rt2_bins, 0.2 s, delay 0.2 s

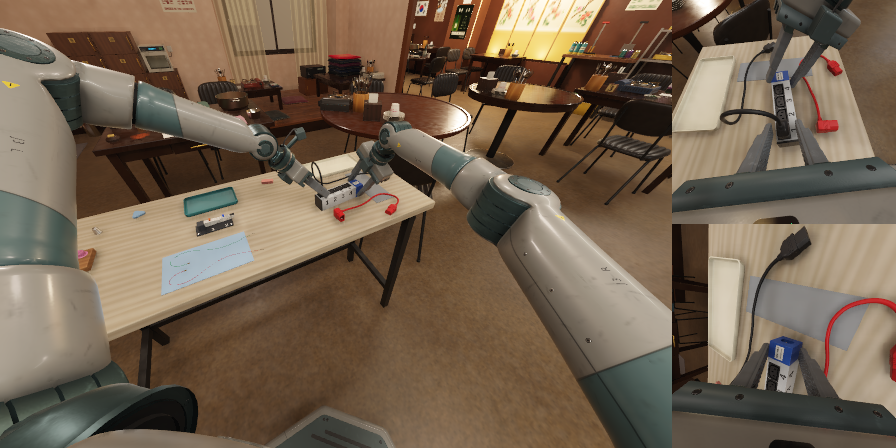R 828 150 36, 28 43 -86, -54 -67 -51, 55. L 723 248 68, 49 -41 -77, -64 -77 0, 42. Camera 129 25 487, 71 21 -67, 28 -96 0

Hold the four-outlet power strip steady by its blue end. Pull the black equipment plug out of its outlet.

0 128 128 128 128 128 128 174 128 128 128 128 128 128 192
